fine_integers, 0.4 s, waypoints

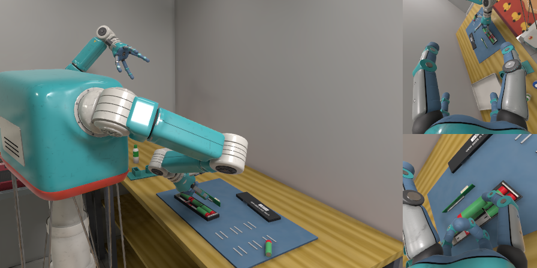R 422 -168 80, 72 -13 -68, -67 13 -73, 67, tips 0 -98 106, 37 0 124, 0 -17 79, -36 0 124. L 460 297 507, 14 -81 -57, -97 0 -25, 126, tips 0 73 123, 73 0 123, 0 -73 123, -73 0 123. Camera -359 -981 619, 67 69 -27, 72 -69 1
42174,-16848,7985,-15875,19120,-8303,6711,0,-9753,10570,3684,0,12430,0,-1703,7901,-3613,0,12399,45952,29739,50708,16040,-18256,10811,12610,0,7272,12312,7281,0,12308,0,-7281,12307,-7281,0,12308

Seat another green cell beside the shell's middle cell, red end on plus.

40679,-14010,5097,-16292,18673,-8078,6628,0,-9803,10519,2296,0,12129,0,-1698,7892,-2224,0,12099,46003,29655,50674,16096,-18212,10827,12610,0,7274,12311,7282,0,12307,0,-7282,12307,-7282,0,12307
